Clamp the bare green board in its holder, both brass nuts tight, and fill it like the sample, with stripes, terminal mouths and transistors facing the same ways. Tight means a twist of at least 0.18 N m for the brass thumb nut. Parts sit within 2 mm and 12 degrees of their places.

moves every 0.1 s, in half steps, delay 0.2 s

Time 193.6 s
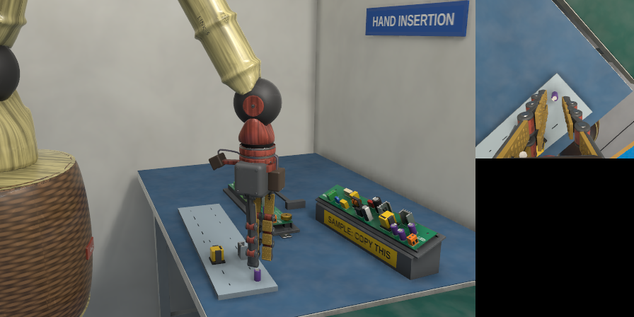C514 R510601460500600500458500409025e450446473

R499514498
R498518501
R496518502
R496514502
R498508501500498500482
R500502500
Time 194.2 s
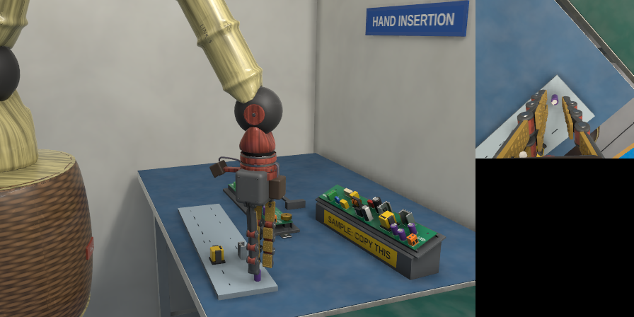C514 R510605460500600500458500409025e453449473

hold
hold
hold
hold
hold
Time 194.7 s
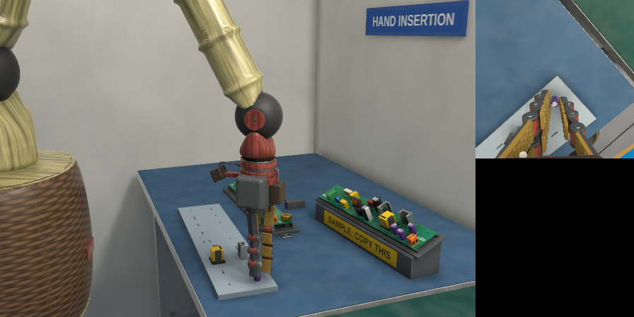C514 R510607460500600500459500409012e454450473

hold
hold
R498486501
R497474503
R502464519
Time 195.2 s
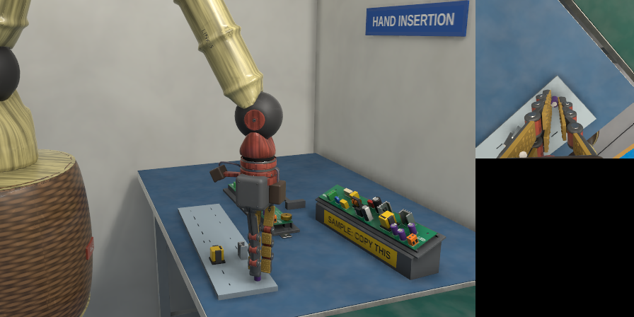C514 R510607460500600500459500409011e454450473

R506462543
R513468578
R520474603
R525478618500498500500
R525478623
